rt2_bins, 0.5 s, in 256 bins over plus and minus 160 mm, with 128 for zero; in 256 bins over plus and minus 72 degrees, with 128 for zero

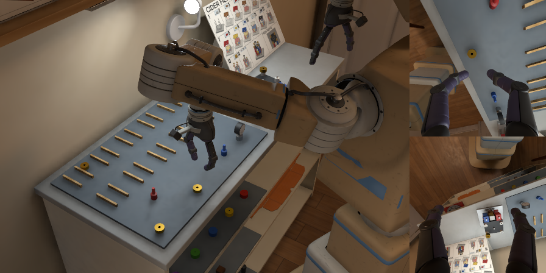R 386 -133 267, 0 0 -100, 0 100 0, 126, tips 0 -74 146, 0 74 147. L 359 332 94, 0 0 -100, 99 12 0, 34, tips 0 26 146, 0 -25 146. Base. Camera -389 796 871, 66 -42 -62, -54 -84 0

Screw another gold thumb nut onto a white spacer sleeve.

0 129 127 128 128 128 128 0 128 128 128 128 128 128 129 127 128 128 128 128 185 128 128 128 128 128 128 116 149 128
